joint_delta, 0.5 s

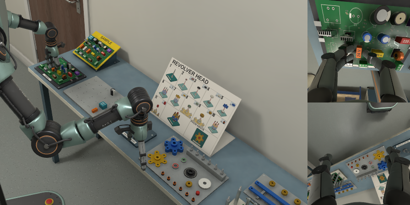R joints 21 21 93 21 -114 -89, 509 -358 243, 0 0 -100, 0 100 0, 126, tips 0 -75 146, 12 74 147, -12 74 147. L joints -18 47 74 51 -62 104, 288 563 27, -1 2 -100, 45 -89 -3, 20, tips 0 18 146, 12 -18 147, -12 -19 147. Torso joints 926. Base. Camera 229 -1244 1245, 27 72 -64, 95 -30 6

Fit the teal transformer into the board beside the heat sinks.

R501500499500500500500 L485512612478441591519t500511499i500490500m500491500 B500500500
